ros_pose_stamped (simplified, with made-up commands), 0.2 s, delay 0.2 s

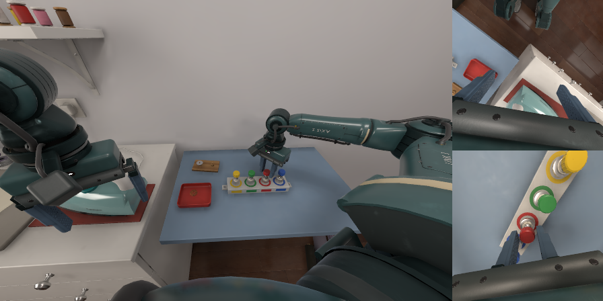R 388 -370 85, 0 0 -100, 96 28 -1, 32. L 343 75 247, 0 0 -100, 0 100 0, 110. Base. Camera 106 -41 494, 70 -38 -61, -48 -88 0
right_pose: {position: {x: 0.3879, y: -0.3699, z: 0.0854}, orientation: {x: -0.600, y: -0.800, z: 0.003, w: 0.000}}
right_gripper: {position: 0.0318}
left_pose: {position: {x: 0.3433, y: 0.0747, z: 0.2467}, orientation: {x: 0.000, y: -1.000, z: 0.000, w: 0.000}}
left_gripper: {position: 0.1100}
base: {forward: 0.0000, left: 0.0000, turn_left: 0.000}

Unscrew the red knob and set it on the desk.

right_pose: {position: {x: 0.3881, y: -0.3701, z: 0.0859}, orientation: {x: -0.881, y: -0.473, z: -0.001, w: 0.001}}
left_pose: {position: {x: 0.3433, y: 0.0746, z: 0.2467}, orientation: {x: 0.000, y: -1.000, z: 0.000, w: 0.000}}
base: {forward: 0.0000, left: 0.0001, turn_left: 0.000}
